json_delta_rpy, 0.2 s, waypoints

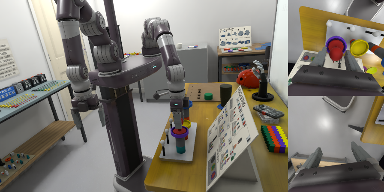R 174 -445 982, 0 -1 -100, 78 62 0, 94. L 439 -180 916, 1 0 -100, -35 94 0, 58. Base. Camera 831 -844 1364, -61 70 -37, 78 61 -13

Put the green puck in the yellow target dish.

{"right": {"position": {"x": -0.5, "y": 0.6, "z": 0.3}, "rotation": {"roll": -0.1, "pitch": -0.1, "yaw": 0.0}}, "left": {"position": {"x": -0.9, "y": 3.4, "z": 34.9}, "rotation": {"roll": 0.5, "pitch": 0.1, "yaw": -0.3}, "grip": 0.75}, "base": {"forward": -0.1, "left": 0.0, "turn_left": 0.0}}
